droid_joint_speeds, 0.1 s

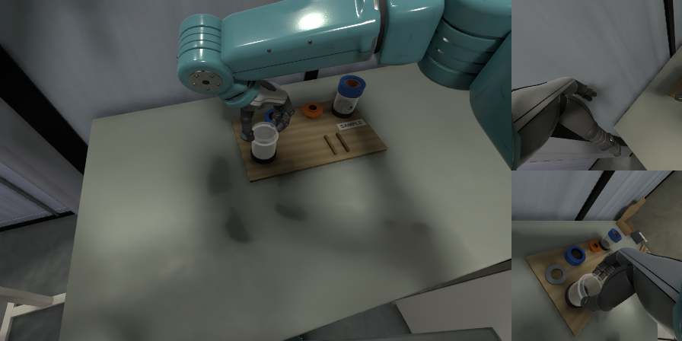R joints 112 3 -106 87 79 -105 141, 519 -46 928, 0 0 -100, 50 -86 0, 47, tips 15 14 125, 21 76 125, 4 77 125. L joints 139 44 -82 85 90 -99 42, 526 252 1263, 0 0 -100, -100 0 0, 96, tips 15 12 123, 21 -106 124, 4 -106 125. Torso joints 238. Camera 169 -4 1281, 57 -4 -82, -7 -100 0

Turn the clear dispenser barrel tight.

[-0.15, -0.20, 0.11, -0.57, 0.29, -0.33, 0.51, 0.66, 0.000, 0.000, 0.000, 0.000, 0.000, 0.000, 0.000, 0.000, 0.000, 0.00, 0.02, 0.00, 0.02, 0.00, 0.00, 0.01, 0.00, 0.000, 0.000, 0.000, 0.000, 0.000, 0.000, 0.000, 0.000, 0.000, 0.002]
